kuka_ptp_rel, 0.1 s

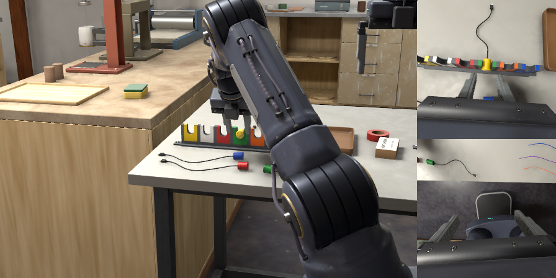R joints -58 33 -12 66 -7 97 47, 370 73 285, 0 0 -100, 0 -100 0, 110. L joints 20 37 4 70 -11 39 -23, 653 393 70, 51 -5 -86, -11 -99 0, 39. Torso joints 449. Camera -655 262 476, 94 15 -31, 15 -99 -1

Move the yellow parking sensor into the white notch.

L: PTP_REL {A1 0.09, A2 0.75, A3 -0.02, A4 -0.36, A5 -0.01, A6 -0.41, A7 -0.07}
